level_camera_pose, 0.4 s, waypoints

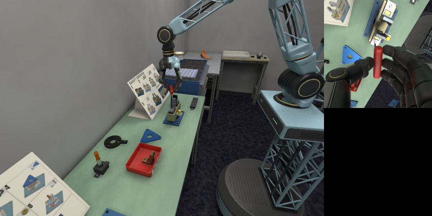R 39 386 840, 7 100 -6, 100 -7 2, 12, tips 0 -19 176, 30 16 178, 0 17 178, -30 17 178. Camera 1511, -2 53 85, 100 4 0
R510597460507600494600493502012t500500500i500500500m500500500r500500500

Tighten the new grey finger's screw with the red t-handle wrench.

R509596460509600499584493554000t500522490i500486495m500489496r500486495
